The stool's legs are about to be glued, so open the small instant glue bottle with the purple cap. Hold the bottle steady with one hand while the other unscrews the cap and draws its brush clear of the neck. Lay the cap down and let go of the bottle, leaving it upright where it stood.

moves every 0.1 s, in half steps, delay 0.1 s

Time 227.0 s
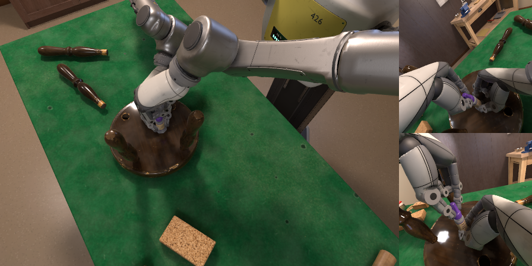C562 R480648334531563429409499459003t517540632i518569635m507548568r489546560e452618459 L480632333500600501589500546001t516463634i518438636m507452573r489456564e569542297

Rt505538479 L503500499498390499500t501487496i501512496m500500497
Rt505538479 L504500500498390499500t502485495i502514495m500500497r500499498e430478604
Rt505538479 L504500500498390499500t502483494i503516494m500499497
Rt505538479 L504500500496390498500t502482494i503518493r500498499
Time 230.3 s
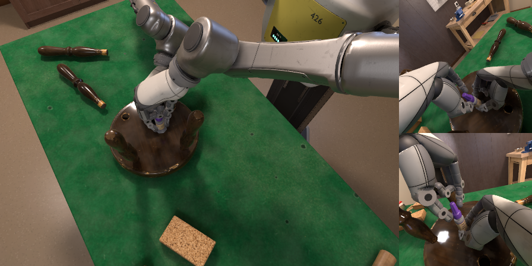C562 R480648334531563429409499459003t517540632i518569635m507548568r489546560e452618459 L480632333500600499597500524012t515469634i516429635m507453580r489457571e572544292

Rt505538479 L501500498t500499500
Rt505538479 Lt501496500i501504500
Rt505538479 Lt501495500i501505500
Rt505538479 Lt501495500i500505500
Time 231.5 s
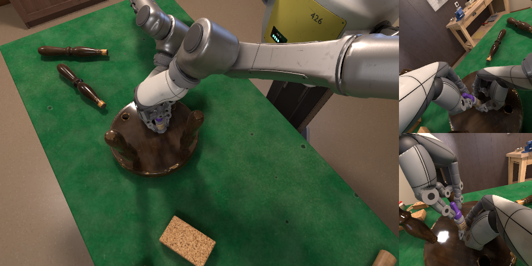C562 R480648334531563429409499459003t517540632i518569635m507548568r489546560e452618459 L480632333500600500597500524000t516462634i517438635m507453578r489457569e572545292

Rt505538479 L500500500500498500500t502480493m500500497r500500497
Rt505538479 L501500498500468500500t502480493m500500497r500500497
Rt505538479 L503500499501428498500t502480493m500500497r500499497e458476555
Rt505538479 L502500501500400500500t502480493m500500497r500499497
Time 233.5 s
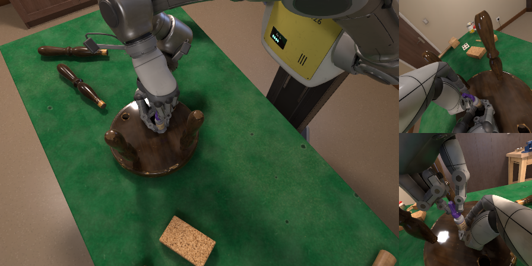C562 R480648334531563429409499459003t517540632i518569635m507548568r489546560e452618459 L481631333500600500441500581001t517461634i517438635m507452568r489453560e542544332

Rt505538479 L501478498t502480493
Rt505538479 L501472498t502480493
Rt505538479 L501464498t502480493
Rt505538479 L501460498t502480493
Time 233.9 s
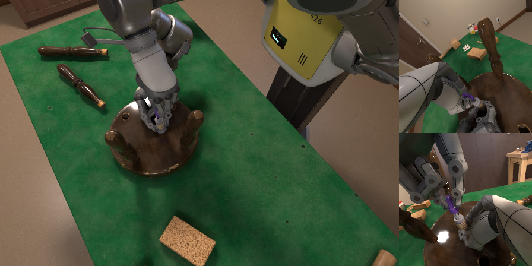C562 R480648334531563429409499459003t517540632i518569635m507548568r489546560e452618459 L481626333500600500441500581001t517462634i517438635m507452568r489453560e544541332

Rt505538479 L501458498t502480493e508484515
Rt505538479 L501458498t502480493e510478529
Rt505538479 L501462498t502480493e509482527
Rt505538479 L501470498t502480493e505490513
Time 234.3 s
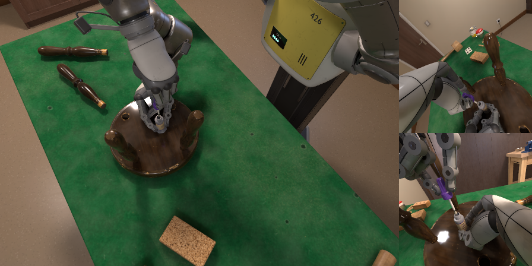C562 R480648334531563429409499459003t517540632i518569635m507548568r489546560e452618459 L481618333500600500442500581001t517462634i517438635m507452568r489453560e547537336

Rt505538479 L502482496t502480493
Rt505538479 L501492498t502480493
Rt505538479 Lt502480493
Rt505538479 Lt502480493
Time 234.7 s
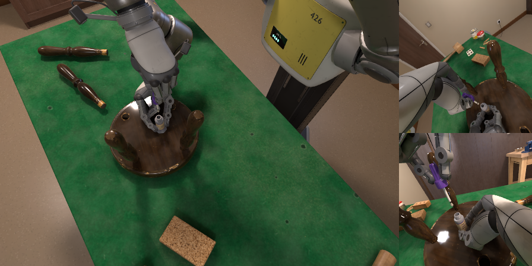C562 R480648334531563429409499459003t517540632i518569635m507548568r489546560e452618459 L481614333500600500441500581001t517462634i517438635m507452568r489453560e547536337

Rt505538479 Lt502480493
Rt505538479 L504496493500508500500t502480493
Rt505538479 L505492485500520500500t502480493
Rt505538479 L507486477500528500500t502480493
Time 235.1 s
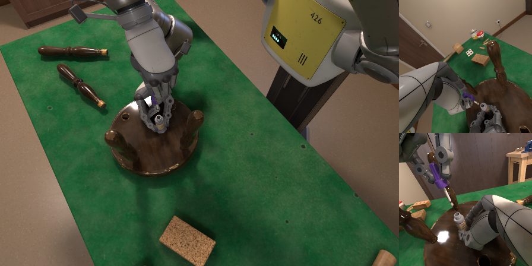C562 R480648334531563429409499459003t517540632i518569635m507548568r489546560e452618459 L481614333500600500445500583001t517462634i517438635m507452568r489453560e549535335

Rt505538479 L508482470500532500500t502480493
Rt505538479 L508478466500532500500t502480493
Rt505538479 L509476460500530500500t502480493
Rt505538479 L510478452502530501500t502480493
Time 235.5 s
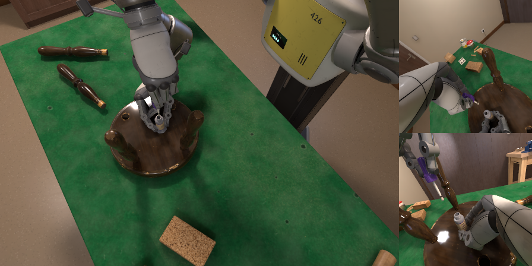C562 R480648334531563429409499459003t517540632i518569635m507548568r489546560e452618459 L482610326500600500465500594001t517462634i517438635m507452568r489453560e556532328

Rt505538479 L513482446500532500500t502480493
Rt505538479 L515486443499532502500t502480493e544490455
Rt505538479 L516490443499530502500t502480493
Rt505538479 L523496444500530500500t502480493
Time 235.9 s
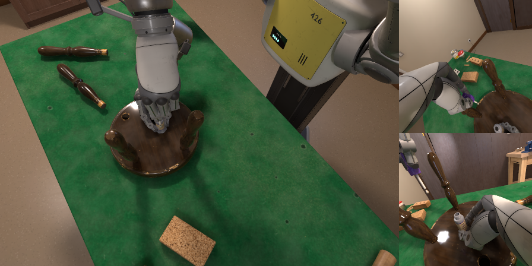C562 R480648334531563429409499459003t517540632i518569635m507548568r489546560e452618459 L484606316500600500487500599001t517462634i517438635m507452568r489453560e565529318

Rt505538479 L529502445500530500500t501480493
Rt505538479 L536504449500532500500t501480493
Rt505538479 L539504452502532501500t501480493
Rt505538479 L542506456502530501500t501480493e566504447
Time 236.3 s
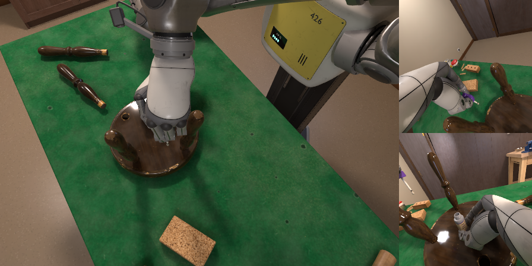C562 R480648334531563429409499459003t517540632i518569635m507548568r489546560e452618459 L490607305500600500509500600001t517462634i517438635m507452568r489453560e577530306

Rt505538479 L542508458500530500500t501480493
Rt505538479 L544508459500530504500t501480493
Rt505538479 L544510459503530508500t501480493
Rt505538479 L548514461506532514500t501480493
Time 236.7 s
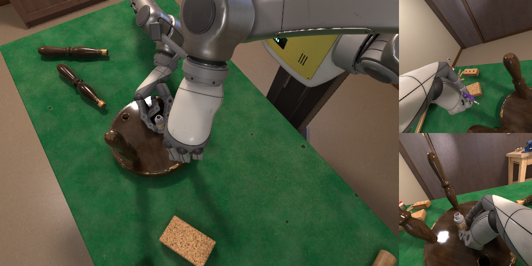C562 R480648334531563429409499459003t517540632i518569635m507548568r489546560e452618459 L499608296499600500531500595001t517462634i517438635m507452568r489453560e593532295

Rt505538479 L549520464508532520500t501480493
Rt505538479 L552526472512530521500t501480493
Rt505538479 L550532480514530522500t501480493
Rt505538479 L549536486514530522500t501480493
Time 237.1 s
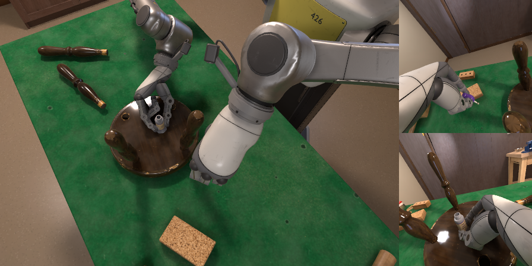C562 R480648334531563429409499459003t517540632i518569635m507548568r489546560e452618459 L508612290487599508551500586001t517462634i517438635m507452568r489453560e615544280

Rt505538479 L546540491516530521500t501480493
Rt505538479 L545544495517532519500t501480493
Rt505538479 L541546498518532518500t501480493
Rt505538479 L537548498520526519500t501480493
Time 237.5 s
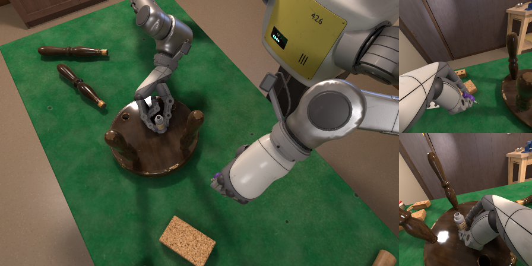C562 R480648334531564429409499459003t517540632i518569635m507548568r489546560e452618459 L518621289476594523569500572001t517462634i517438635m507452568r489453560e635560273

Rt505538479 L530548499520516519500t501480493
Rt505538479 L522550500521508517500t501480493
Rt505538479 L516548499521502517500t501480493
Rt505538479 L509546500521500517500t501480493
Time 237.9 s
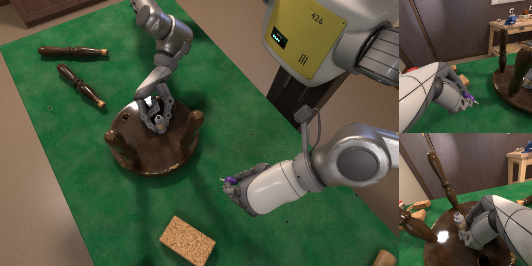C562 R480648334531564429409499459003t517540632i518569635m507548568r489546560e452618459 L523630290468587538577500564001t517462634i517438635m507452568r489453560e646571272

Rt505538479 L506542501521500517500t501480493
Rt505538479 L502538501521500517500t501480493
Rt505538479 L500532500519498516500t501480493
Rt505538479 L500528500519500516500t501480493
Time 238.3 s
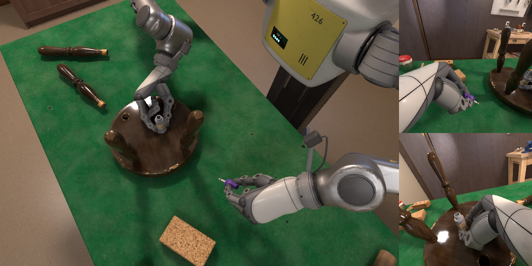C562 R480648334531564429409499459003t517540632i518569635m507548568r489546560e452618459 L524638290458576549577500564001t517462634i517438635m507452568r489453560e649578270

Rt505538479 L500524500519500516500t501480493
Rt505538479 L500520500517500515500t501480493
Rt505538479 L500516500514500511500t501480493
Rt505538479 L499510502513500511500t501480493
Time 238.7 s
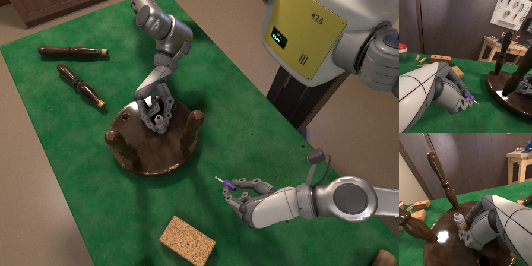C562 R480648334531564429409499459003t517540632i518569635m507548568r489546560e452618459 L523643291451565558576500564001t517462634i517438635m507452568r489453560e651585269

Rt505538479 L499506502511500510500t501480493
Rt505538479 L500504500508500506500t501480493
Rt505538479 Lt501480493
Rt505538479 Lt501480493
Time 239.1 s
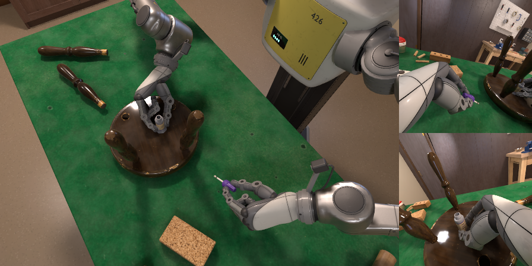C562 R480648334531564429409499459003t517540632i518569635m507548568r489546560e452618459 L524644291448559562576500565001t517462634i517438635m507452568r489453560e653592268

Rt505538479 Lt501480493
Rt505538479 L500500500t501480493
Rt505538479 Lt501480493
Rt505538479 L500506500t501484495i503515495
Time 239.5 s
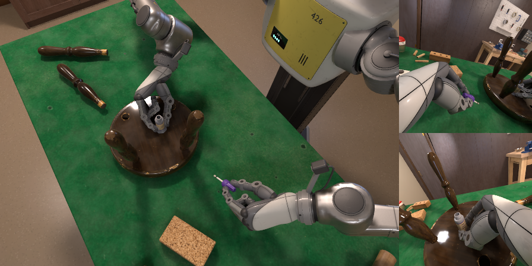C562 R480648334531564429409499459003t517540632i518569635m507548568r489546560e452618459 L523644291448559562576500564001t517462634i517438635m507452568r489453560e653592268

Rt505538479 L500514500t500487496i502512496
Rt505538479 L500520500t500489497i501510497
Rt505538479 L500522500t500491497i501510496
Rt505538479 L500522500t500492497i501509497
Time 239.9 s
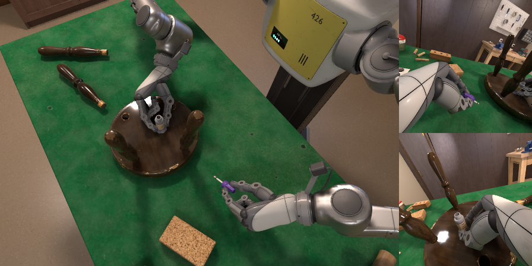C562 R480648334531564429409499459003t517540632i518569635m507548568r489546560e452618459 L524647291448559562576500564001t517462634i517437636m507452568r489453560e653595267

Rt505538479 L503520499t500493498i501508498
Rt505538479 L504518495t500493498i501507498m500500501
Rt505538479 L505518494t500493498i501507498r500501501
Rt505538479 L504516495t500493498m500500502
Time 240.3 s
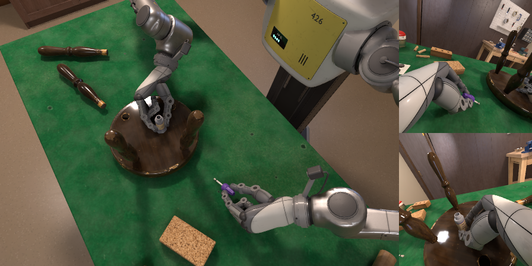C562 R480648334531564429409499459003t517540632i518569635m507548568r489546560e452618459 L524651290448559562576500565002t516462634i517437636m507452568r489453560e653599267

Rt505538479 L504514497t500494498i501506498r500501502
Rt505538479 L504514497t500494498
Rt505538479 L502514496t500494498m500500501
Rt505538479 L501510498t500494499
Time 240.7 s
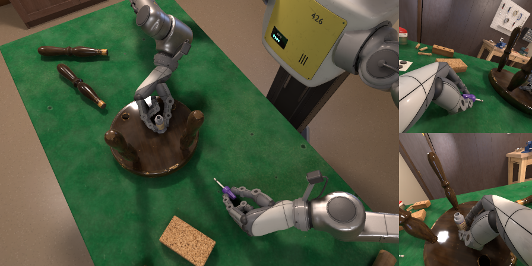C562 R480648334531564429409499459003t517540632i518569635m507548568r489546560e452618459 L525654289448558562576500565002t516462634i517437636m507452570r489454562e654602267

Rt505538479 Lt500494499
Rt505538479 Lt500494498r500500501
Rt505538479 Lt500494498m500501501
Rt505538479
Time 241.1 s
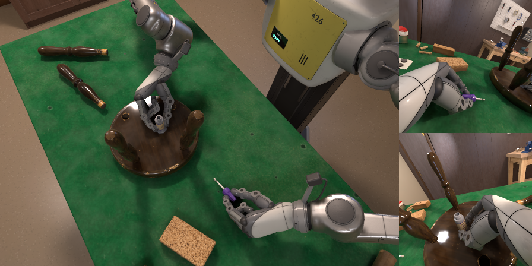C562 R480648334531564429409499459003t517540632i518569635m507548568r489546560e452618459 L525655289448558562576500564002t516463634i517437636m507452570r489454563e654602267

Rt505538479
Rt505538479 L499500502
Rt505538479 L498500504
Rt505538479
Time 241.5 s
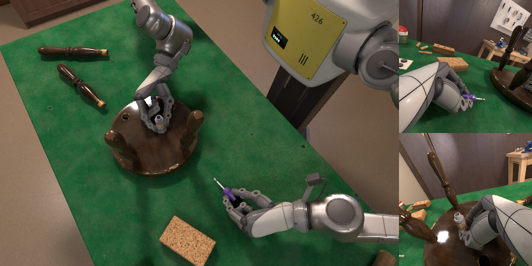C562 R480648334531564429409499459003t517540632i518569635m507548568r489546560e452618459 L525655289448558562576500565001t516463634i517437636m507453571r489454563e654602267

Rt505538479
Rt505538479
Rt505538479
Rt505538479 L500502500
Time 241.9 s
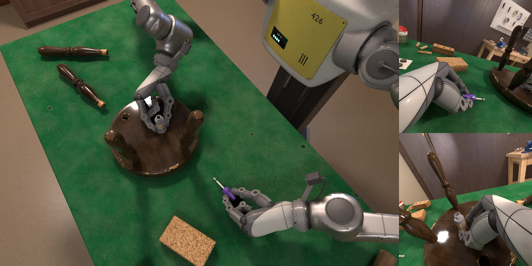C562 R480648334531564429409499459003t517540632i518569635m507548568r489546560e452618459 L525655289448558562576500564001t516463634i517437636m507453571r489454563e654602267

Rt505538479 L502506501
Rt505538479 L502508501
Rt505538479 L500506500
Rt505538479
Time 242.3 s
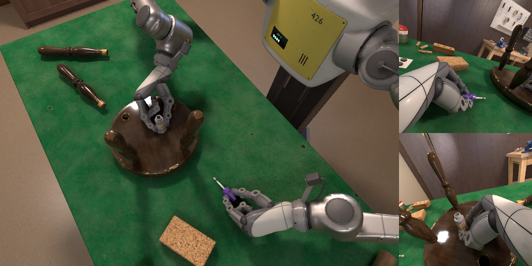C562 R480648334531564429409499459003t517540632i518569635m507548568r489546560e452618459 L525656289448558562576500565001t516463634i517437636m507453571r489454563e654603267

Rt505538479
Rt505538479
Rt505538479 Lt500496499i501504499
Rt505538479 Lt500499500i500501500
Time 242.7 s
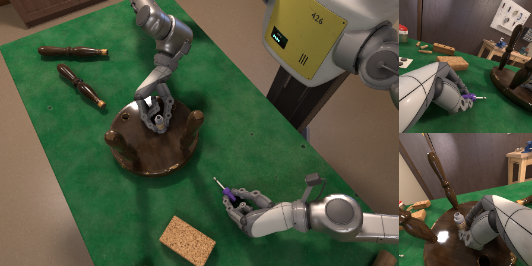C562 R480648334531564429409499459003t517540632i518569635m507548568r489546560e452618459 L525656289448558562576500565001t516463634i517437635m507453571r489454563e654603267

Rt505538479 Lt500501500i500499500
Rt505538479
Rt505538479 Lt500502500
Rt505538479 Li500499500
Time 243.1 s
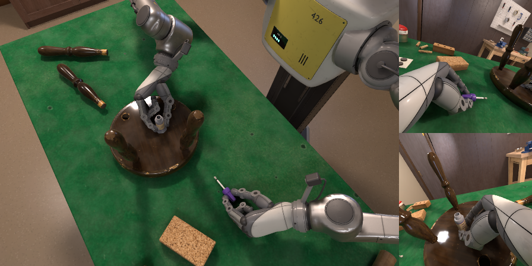C562 R480648334531564429409499459003t517540632i518569635m507548568r489546560e452618459 L525656289448558562576500565002t516463634i517436636m507453571r489454563e654603267

Rt505538479 Lt499504500i499498499
Rt505538479
Rt505538479 Lt499505501
Rt505538479 Lt499509501i500495501m500500501r500501501
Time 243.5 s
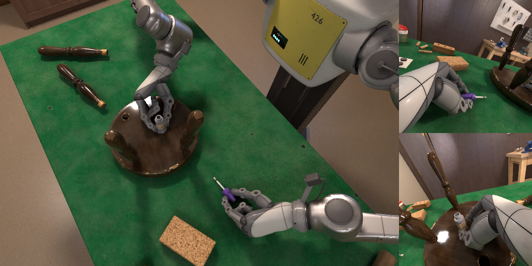C562 R480648334531564429409499459003t517540632i518569635m507548568r489546560e452618459 L525656289448559562576500565004t516464633i517434635m507453571r489454563e654603267

Rt505538479 Lt498514501i500492501m500499503r500502504
Rt505538479 Lt497517500i499492500m499499504r500502506
Rt505538479 Lt497516501m499499504r500501507
Rt505538479 Lt498514501
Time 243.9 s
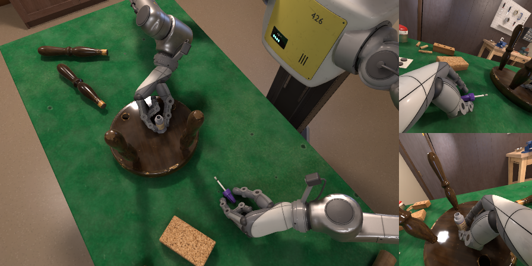C562 R480648334531564429409499459003t517540632i518569635m507548568r489546560e452618459 L525656289448558562576500565015t515470633i517427636m507452574r489456567e654603267

Rt505538479 Lt498512501i500499500m500500502
Rt505538479 Lm500500502r500500501
Rt505538479 Lm500500502
Rt505538479 Lm500500502
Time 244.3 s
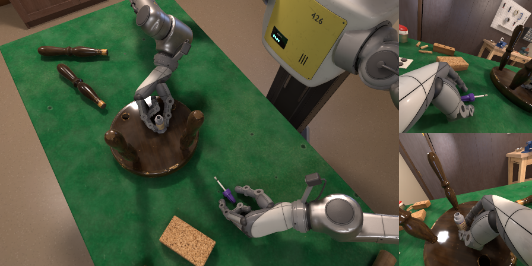C562 R480648334531564429409499459003t517540632i518569635m507548568r489546560e452618459 L525655289448558562576500565022t514476633i516424635m507452577r489457572e654603267

Rt505538479
Rt504535482i507456477 L501502503t499508501m500501501
R503518499t503528487i505463483 L502488501t499508502m500501501
R503516499t502521492i504470488m500501499 L504470495m500501501
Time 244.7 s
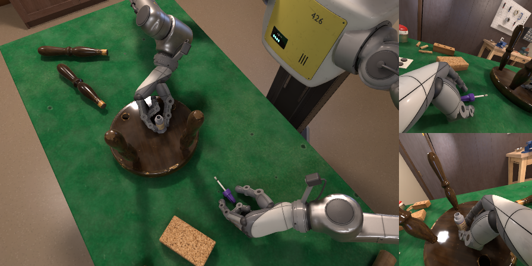C562 R480648334531564429409499459003t517540632i518569635m507548568r489546560e452618459 L525655289448558562576500565023t514477633i516424635m507452579r489457572e654603267

R503512499t501515495i502476492 L510446489t500498501
R503510499t501513496i503479493 L518432482t501492499
R504508502t500506498i502488497m500500499r500501499 L524428474t502491499
R504506502t500505499i501490498 L529430467e527434531
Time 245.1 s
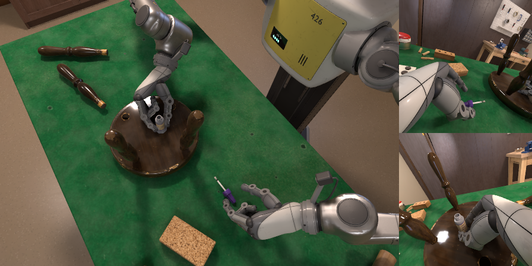C562 R480648334531564429409499459005t516537633i517568635m507549567r489546560e452617459 L528644286448559562576500565024t514478635i516424635m507453580r489457572e658591271

R504504500t500505499i501489497m499500500 L530438466
R504502502t500506499 L527442471
R504502502 L525454476
L521462479
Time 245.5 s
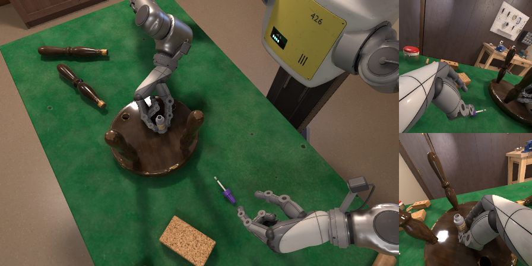C562 R480648334531564430409500460007t516535633i517568635m507549566r489547559e452617459 L533632279448559562576500565020t514475634i516424635m507453580r489457572e663580277

L516472486
L512478490
hold
L504496502
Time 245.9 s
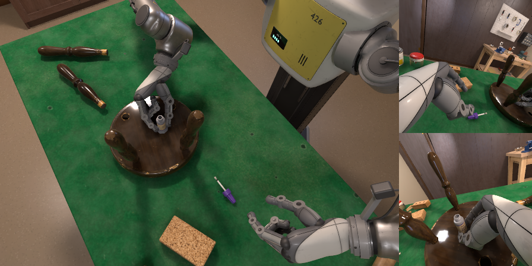C562 R480648334531564430409500459007t516535634i517567635m507549566r489547559e452617459 L536626275448559562576500565020t514475634i516424635m507453580r489457572e665577280

Ri501491498m500499501r500499501
hold
hold
hold
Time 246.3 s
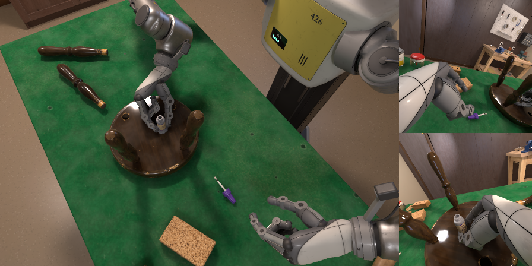C562 R480648334531564430409500460007t516535634i517568635m507548567r489547560e452617459 L536626275448559562576500565020t514475634i516424635m507453580r489457572e665577280

hold
L502498505
hold
hold
